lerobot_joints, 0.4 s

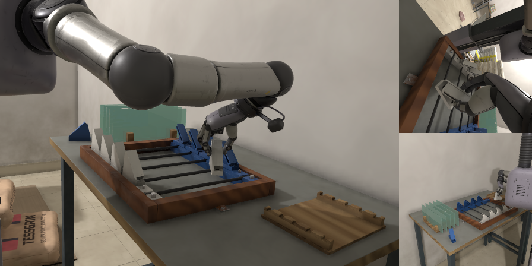R joints 127 116 56 99 -64 -105 -140, 270 -405 916, 34 22 -91, -56 83 -1, 19, tips 13 24 104, 20 55 106, 6 56 105, -8 35 47. Torso joints 781. Base. Camera -373 -753 1113, 83 51 -22, 54 -84 7
{"j1.pos": 126.7, "j2.pos": 116.3, "j3.pos": 56.3, "j4.pos": 98.5, "j5.pos": -64.0, "j6.pos": -104.5, "j7.pos": -139.7, "grip.pos": 24, "thumb_x.pos": 12.9, "thumb_y.pos": 24.0, "thumb_z.pos": 104.3, "index_x.pos": 20.3, "index_y.pos": 55.3, "index_z.pos": 105.5, "middle_x.pos": 5.5, "middle_y.pos": 55.8, "middle_z.pos": 105.1, "ring_x.pos": -8.1, "ring_y.pos": 35.4, "ring_z.pos": 47.3, "t1.pos": 781.1, "forward.pos": 0.0, "left.pos": 0.0, "turn_left.pos": 0.0}

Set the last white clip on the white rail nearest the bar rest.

{"j1.pos": 106.7, "j2.pos": 123.6, "j3.pos": 67.1, "j4.pos": 117.1, "j5.pos": -64.3, "j6.pos": -107.5, "j7.pos": -152.0, "grip.pos": 5, "thumb_x.pos": 13.8, "thumb_y.pos": 34.5, "thumb_z.pos": 101.4, "index_x.pos": 18.7, "index_y.pos": 49.1, "index_z.pos": 103.4, "middle_x.pos": 5.2, "middle_y.pos": 50.9, "middle_z.pos": 103.3, "ring_x.pos": -8.1, "ring_y.pos": 35.0, "ring_z.pos": 47.7, "t1.pos": 781.2, "forward.pos": 0.1, "left.pos": 0.2, "turn_left.pos": 0.0}
